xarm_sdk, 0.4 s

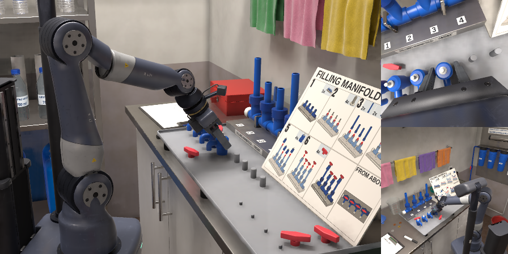R 385 254 81, 52 25 -82, 43 -90 0, 47. Base. Camera 473 -1126 580, -12 94 -31, 99 13 -1
arm.set_servo_cartesian([385.4, 253.8, 81.2, 180.0, -35.3, 25.4])
arm.set_gripper_position(365)
base.move(0.0, 0.0, 0.0)

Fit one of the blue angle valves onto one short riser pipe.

arm.set_servo_cartesian([385.5, 255.2, 81.4, 180.0, -35.3, 25.4])
arm.set_gripper_position(56)
